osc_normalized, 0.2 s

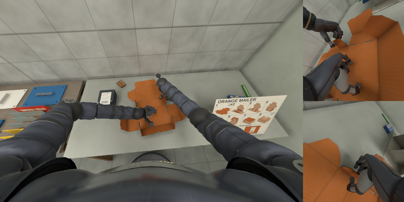R 590 -107 45, -8 26 -96, 28 -92 -28, 17, tips 17 24 106, 17 69 108, 7 43 74, -10 40 66, -22 39 60. L 448 2 12, 0 0 -100, -73 69 0, 43, tips 14 -7 119, 15 -87 120, 6 -44 74, -10 -40 66, -21 -39 60. Base. Head 0 58. Camera 116 1 766, 53 0 -85, 0 -100 0

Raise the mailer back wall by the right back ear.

[0.091, 0.024, 0.003, 0.000, 0.002, 0.012, 0.76, -0.001, 0.030, 0.002, 0.000, -0.032, 0.000, 0.000, 0.000, 0.000, 0.000, 0.000, 0.000, 0.000, 0.000, 0.000, 0.000, 0.000, 0.000, 0.000, 0.000, 0.000, 0.15, 0.000, 0.000, 0.000, 0.000, 0.000, 0.000, 0.000, 0.000, 0.000, 0.000, 0.000, 0.000, 0.000, 0.000, 0.000, 0.000, 0.000, 0.000, 0.000, 0.000]
